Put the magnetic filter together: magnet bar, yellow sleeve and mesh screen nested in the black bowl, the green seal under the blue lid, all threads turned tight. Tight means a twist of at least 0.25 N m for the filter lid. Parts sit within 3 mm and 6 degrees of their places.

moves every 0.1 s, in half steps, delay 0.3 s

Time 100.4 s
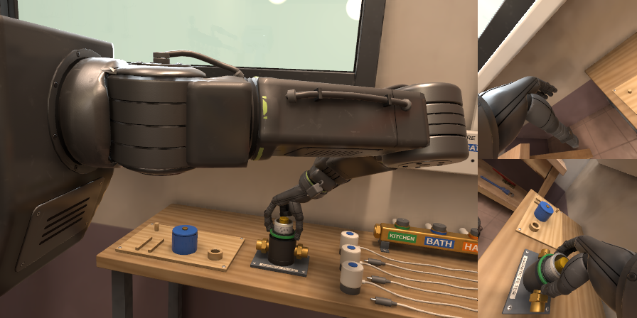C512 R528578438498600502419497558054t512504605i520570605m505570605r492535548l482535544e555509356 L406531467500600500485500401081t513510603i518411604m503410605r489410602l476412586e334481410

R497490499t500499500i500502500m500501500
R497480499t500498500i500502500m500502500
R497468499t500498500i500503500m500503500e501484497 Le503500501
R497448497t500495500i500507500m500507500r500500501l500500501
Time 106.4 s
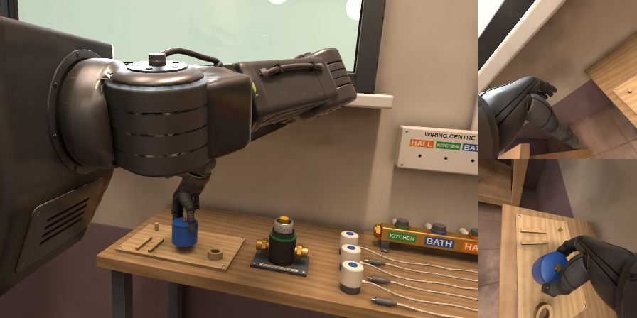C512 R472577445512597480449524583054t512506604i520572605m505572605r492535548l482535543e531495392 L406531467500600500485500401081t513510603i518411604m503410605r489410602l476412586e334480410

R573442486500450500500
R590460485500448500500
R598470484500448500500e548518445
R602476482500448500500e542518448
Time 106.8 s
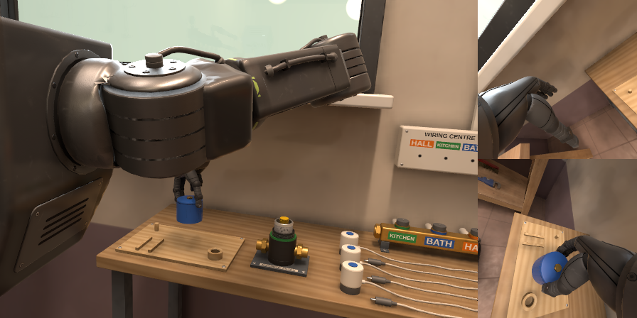C512 R477564444517597483432524569054t512506604i520572605m505572605r491535547l482535543e537492386 L406531467500600500485500401081t513510603i518411604m503410605r489410602l476412586e334480410

R602476482500448500500e536518453
R602476482500448500500e529514458
R602476482499448498500
R603476484499448498500
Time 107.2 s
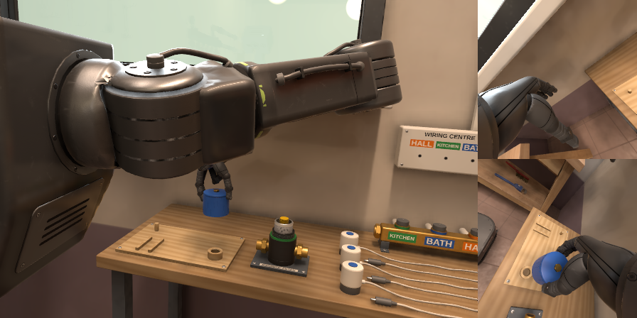C512 R493560442521597489415523547054t512506604i520572605m505572605r491535547l482535543e544495377 L406531467500600500485500401081t513510603i518411604m503410605r489410602l476412586e334480410

R603476484499448498500
R603476484499448498500
R600486483500448500500e505498491
R594502484499448498500e499490498
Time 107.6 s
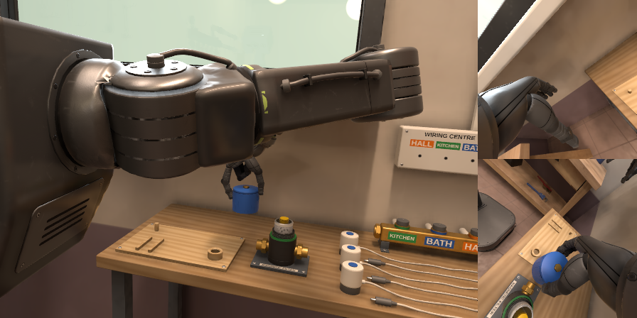C512 R510556439523597495405523521054t512506604i520572605m505572605r491535547l482535543e548497371 L406531467500600500485500401081t513510603i518411604m503410605r489410602l476412586e334480410

R573524486499456498500e494488507
R545546493e493500514
R520556495499486498500e493506514
R505552498e495512513
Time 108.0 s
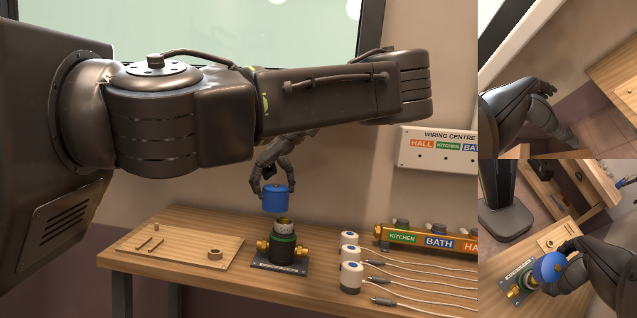C512 R525556437523597502403523494054t512506604i520572605m505572605r491535547l482535543e549497369 L406531467500600500485500401081t513510603i518411604m503410605r489410602l476412586e334480410

R501538497
R499522498
hold
hold
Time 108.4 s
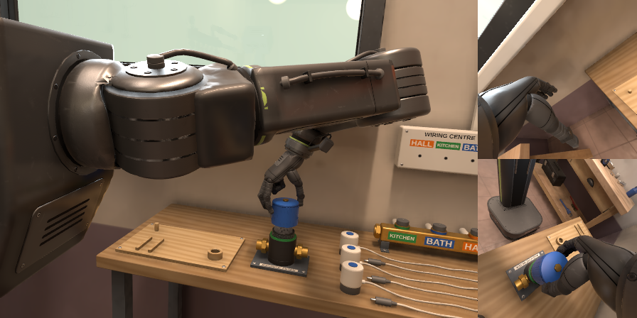C512 R528564437523597502403523488054t512506604i520572605m505572605r491535547l482535543e548498370 L406531467500600500485500401081t513510603i518411604m503410605r489410602l476412586e334480410

hold
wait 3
R497498497
hold
hold
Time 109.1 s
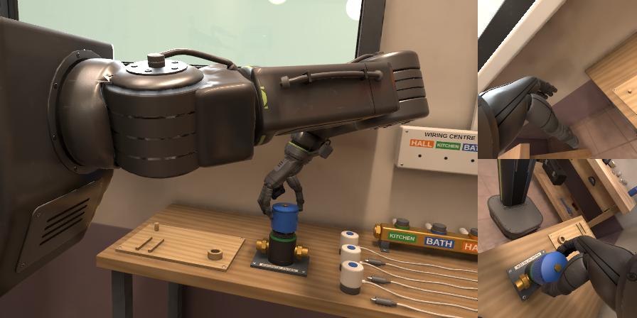C512 R528565437524597503404524488054t512506604i520572605m505572605r491535547l482535543e548499371 L406531467500600500485500401081t513510603i518411604m503410605r489410602l476412586e334480410

hold
R500500500502500504500
R501502502502500505500
R501506502502500505500
R500508500
R499508498501500502500
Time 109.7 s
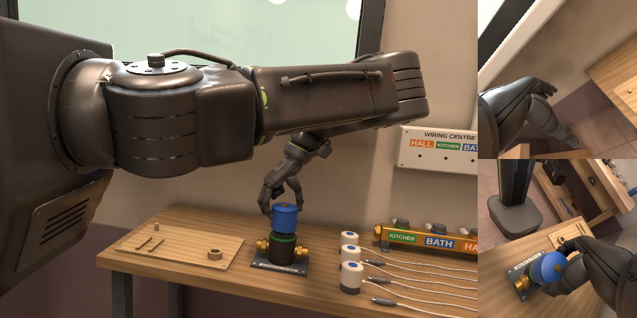C512 R528566437522597503403522488054t512506604i520572605m505572605r491535547l482535543e548499371 L406531467500600500485500401081t513510603i518411604m503410605r489410602l476412586e334480410

R499508498
R499506498500504500500
R499502498500510500500
R497500499500528500500
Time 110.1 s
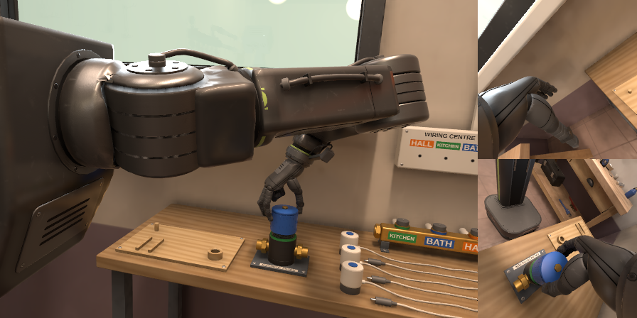C512 R528567437521598504403521488054t512506604i520572605m505572605r491535547l482535543e549500371 L406531467500600500485500401081t513510603i518411604m503410605r489410602l476412586e334480410

R498500501500552500500
R498500501500586500500
R501500502502618499500
R501500502502638499500
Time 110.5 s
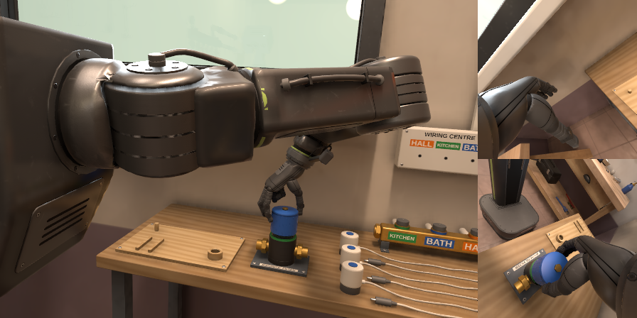C512 R528568437521598501402521500054t511506604i520572606m505572605r491535547l482535543e549500369 L406531467500600500485500401081t513510603i518411604m503410605r489410602l476412586e334480410

R501500502502648499500e521502444
R503500501501650502500
R502502499503652501500e511506466
R502500499502652499500t504519499r500501500
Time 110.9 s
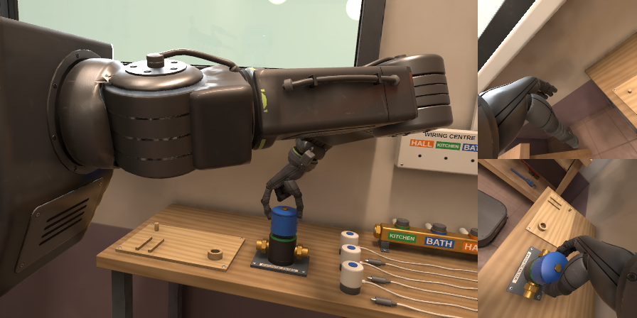C512 R528568438518598487425522562054t511506604i520572606m505572605r491535547l482535543e553500361 L406531467500600500485500401081t513510603i518411604m503410605r489410602l476412586e334480410

R504500498502652499500
R504500498502654499500
R503500497502654499500
R503500497501654497500e478486558
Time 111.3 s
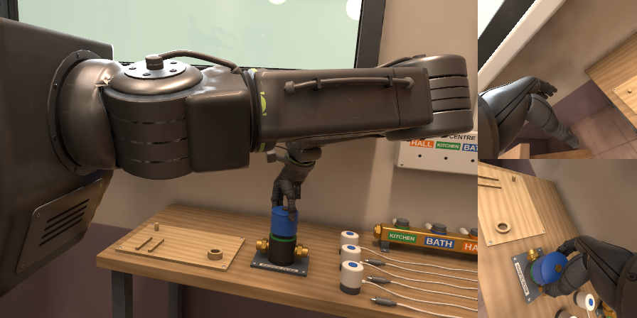C512 R528568438502598478495522597054t511506604i520572605m505572605r491536547l482535543e554500356 L406531467500600500485500401081t513510603i518411604m503410605r489410602l476412586e334481410

R502500495499652498500
R500502496498652496500e460462582
R499502494498652496500e449448590
R499500494498654496500e438430590
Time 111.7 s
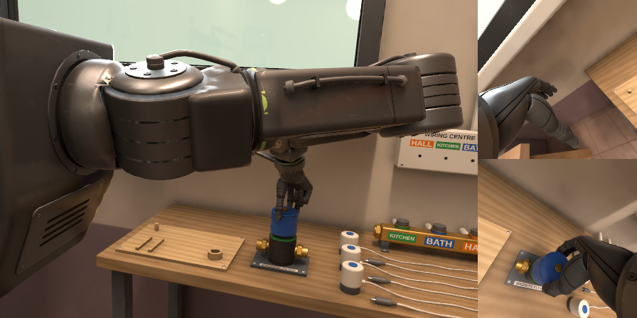C512 R528568437485598485569522569054t512506604i520572606m505572605r491536547l482535543e552499362 L406531467500600500485500401081t513510603i518411604m503410605r489410602l476412586e334480410

R499500494498654496500e428428588
R499500494497654499500e426438582
R498500495497650499500e428450573
R496500495497634499500e439466559
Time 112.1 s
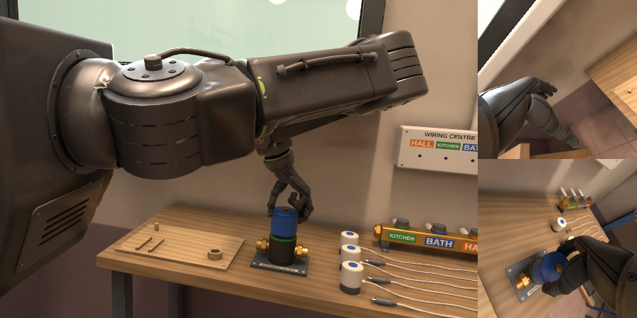C512 R528568437478598500597522495054t512506605i520573605m505572605r491536547l482535543e544490375 L406531467500600500485500401081t513510603i518411604m503410605r489410602l476412586e334480410

R497500497500612500500
R497502497500574500500e474494525
hold
hold
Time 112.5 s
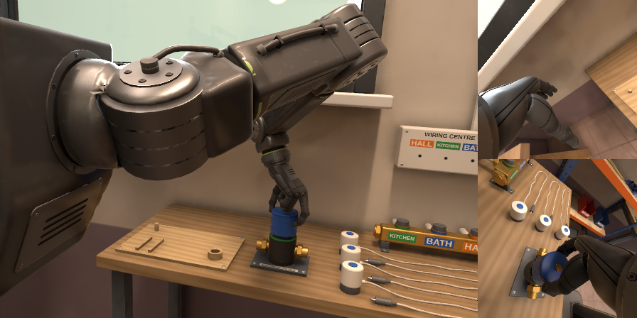C512 R528568437485598514567521429054t513506605i520573605m505572605r491536547l482535543e535483384 L406531467500600500485500401081t513510603i518411604m503410605r489410602l476412586e334480410

R499500498500504500500
hold
hold
hold
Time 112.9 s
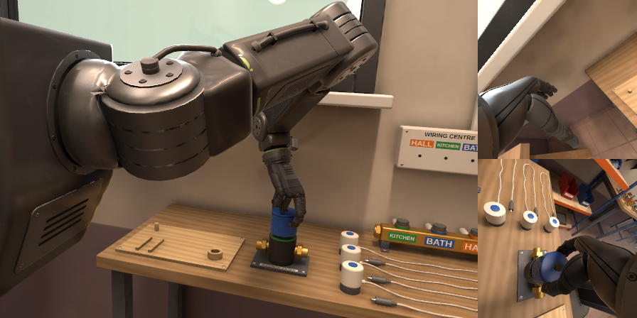C512 R528568437487598517554521419054t513506605i520573605m505572605r491536547l482535543e533483386 L406531467500600500485500401081t513510603i518411604m503410605r489410602l476412586e334480410

R499502498500498500500t501509500i500494500m500495500
R500500500498496501500t500501500i500500501m500499500
R500500500498494501500t500499500i500501500m500501500
R500500500498488501500t500499500i500502500m500502500
R500500500500472500500t500498500i500502500m500502500
R500498500500448500500t500498500i500503500m500503500
R502498499500412500500t500492500i500508500m500509500r500498502l500498502
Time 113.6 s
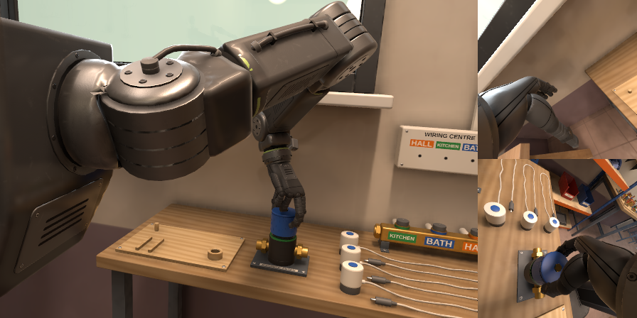C512 R528568437487598516555521419057t513504604i520574606m505573605r491536547l482535543e533483386 L406531467500600500485500401081t513510603i518411604m503410605r489410602l476412586e334481410

R503498501500378500500t500493500i500506500r500498503l500499502
R501498502500356500500r500499506l501499505
R499500503500346500500m500501500r500499505l500500503e550514442
R497500503500344500500e570550426
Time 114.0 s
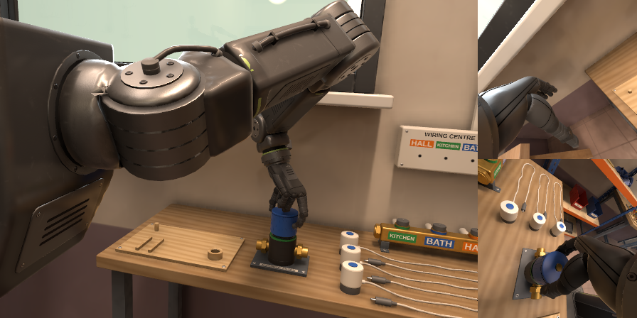C512 R528568437483598512578521441070t513499605i520581606m505580605r491535548l481534544e535482383 L406531467500600500485500401081t513510603i518411604m503410605r489410602l476412586e334480410

R497500503500344500500r500500502l500500501e581580412
R497498503501344502500r500500502l500500501e577594408
R499496503503344501500l500500501e565592406
R500498500503344501500l500500501e547578419
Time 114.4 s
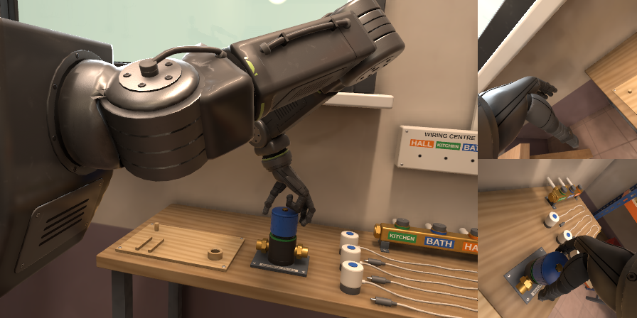C512 R528569437479598494596521518074t513496604i520582606m505583605r491534554l481534547e544487373 L406531467500600500485500401081t513510603i518411604m503410605r489410602l476412586e334481410

R500498500502342499500
R499498498503342501500l501500501
R497498499503342501500
R496498500503344503500
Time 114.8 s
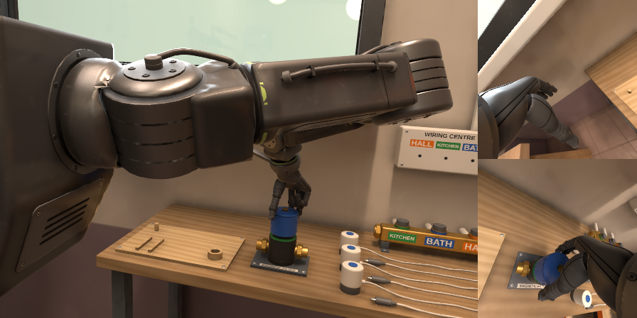C512 R528568438490597480548522585074t513496604i520582606m505583605r491534555l481534549e553499359 L406531467500600500485500401081t513510603i518411604m503410605r489410602l476412586e334480410

R496498500503344503500l500499501
R495498498503344503500e490512535
R495498498502342504500
R496498495501342502500e476504564
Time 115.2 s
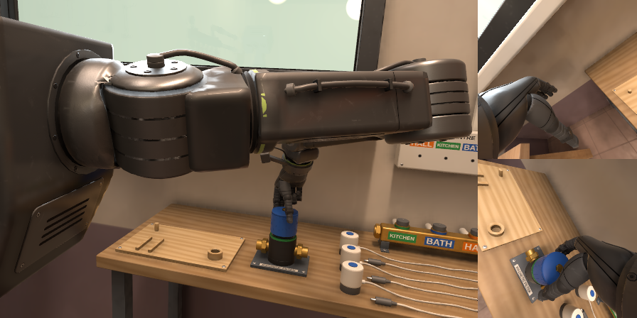C512 R528568437509597479467522592074t513496604i520582606m505583605r491534555l482534549e554502357 L406531467500600500485500401081t513510603i518411604m503410605r489410602l476412586e334480410

R496498495501340502500
R496498495501340502500e463496578
R498498495501340502500e454470583
R498500495499340503500e438434590
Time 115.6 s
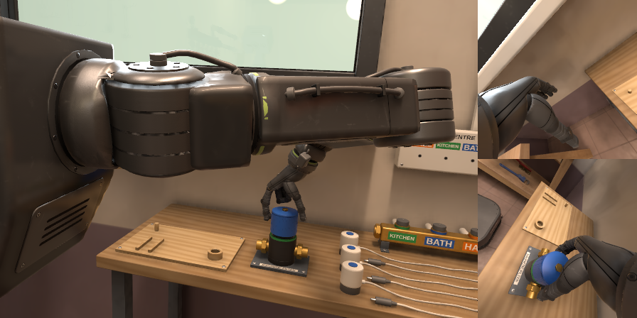C512 R528569437521598493409522535074t513496604i520582606m505583605r491534555l482533550e551504365 L406531467500600500485500401081t513510603i518411604m503410605r489410602l476412586e334480410

R499496494500342500500e421404596
R504494494499342498500e413400588
R506494493503362497500e429420561
R506496493501404497500
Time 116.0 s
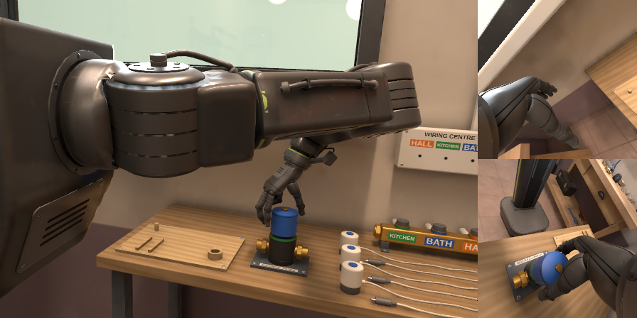C512 R527569437517598512415520452074t513496604i520582606m505583605r491534555l482533550e543496378 L406531467500600500485500401081t513510603i518411604m503410605r489410602l476412586e334480410

R504498494501450497500
hold
hold
hold
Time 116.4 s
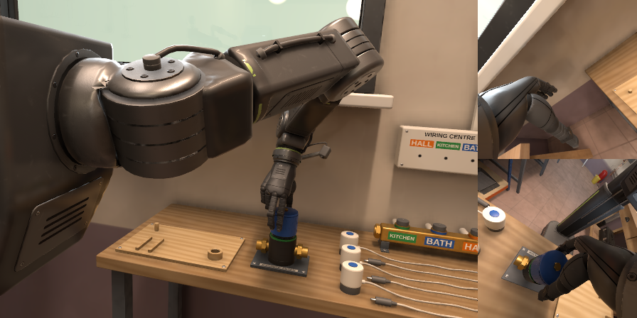C512 R527569437505598521466522409074t513496604i520582606m505583605r491534555l482533550e535486386 L406531467500600500485500401081t513510603i518411604m503410605r489410602l476412586e334480410

hold
R501500497504486498500
R504500498507474497500e507508497
R504500498509466496500
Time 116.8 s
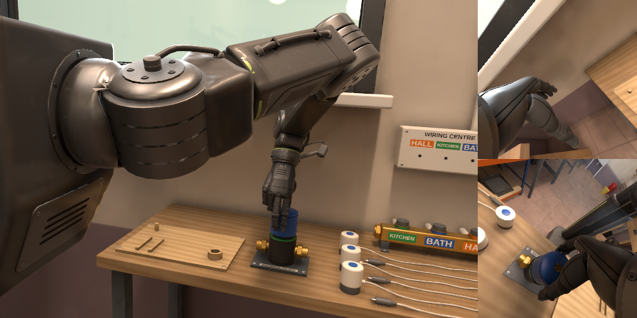C512 R527569437505598521470522407074t513496604i520582606m505583605r491534555l482533550e535486386 L406531467500600500485500401081t513510603i518411604m503410605r489410602l476412586e334480410

R504498498508466494500
R502498499506476495500
hold
hold
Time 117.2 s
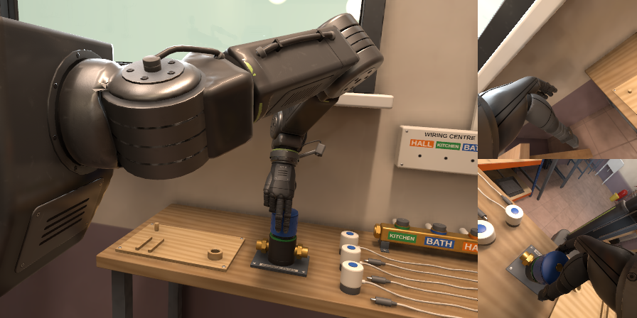C512 R528569437503597526485526405074t513496604i520582606m505583605r491534555l482533550e536486384 L406531467500600500485500401081t513510603i518411604m503410605r489410602l476412586e334480410

hold
hold
R499498498500502500500t500505500i500497500m501495500
R499498498500504500500
